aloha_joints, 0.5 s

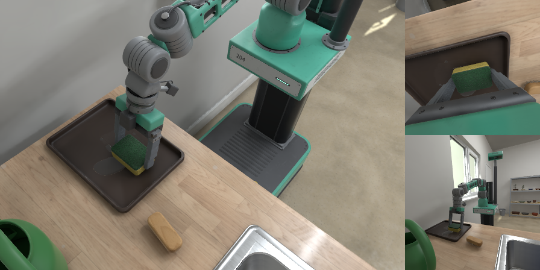R joints 2 12 64 35 -1 55 -1, 680 -21 30, 26 0 -97, 0 100 0, 94. Torso joints 542. Camera 971 395 748, -49 -36 -79, -64 76 6
[0.039, 0.202, 1.119, 0.602, -0.014, 0.955, -0.023, 0.86, 0.542]

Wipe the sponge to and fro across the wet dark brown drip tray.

[0.105, 0.260, 1.075, 0.578, -0.050, 0.966, -0.058, 0.86, 0.541]
